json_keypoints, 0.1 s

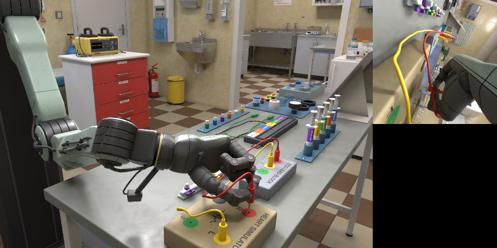R 817 102 82, 93 15 -35, -14 99 6, 0, tips 22 42 129, 25 67 131, 8 54 75, -14 52 67. Base. Camera 1053 -318 375, -66 68 -33, 72 70 1
{"arm": {"points": [706.1, 83.5, 123.4, 818.6, 91.8, 81.2, 815.8, 111.5, 82.4], "thumb": [21.6, 41.8, 129.1], "index": [25.0, 66.8, 131.3], "middle": [8.4, 54.2, 75.2], "ring": [-13.6, 52.2, 66.8]}, "base": [0.0, 0.0, 0.000]}

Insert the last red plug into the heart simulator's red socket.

{"arm": {"points": [706.1, 81.7, 116.1, 818.2, 91.8, 73.1, 815.4, 111.5, 75.2], "thumb": [22.3, 48.3, 126.5], "index": [26.0, 59.8, 128.3], "middle": [8.4, 54.1, 75.4], "ring": [-13.6, 51.5, 67.2]}, "base": [-0.1, 0.0, 0.000]}
